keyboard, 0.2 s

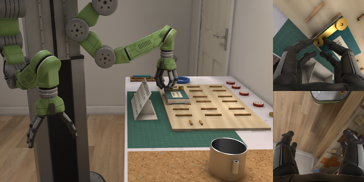R -286 460 907, 0 100 0, 88 0 47, 126, tips 18 -74 147, 18 74 147, -18 74 147, -18 -74 147. L 145 428 1390, 1 100 0, 77 0 -64, 27, tips 19 21 147, 18 -22 147, -18 -12 143, -18 11 143. Base. Camera 490, 0 31 95, 100 0 0

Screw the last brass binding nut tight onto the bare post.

L> d6 s3 q24 z4 index 0 2 0 middle 0 -5 2 ring 0 5 2
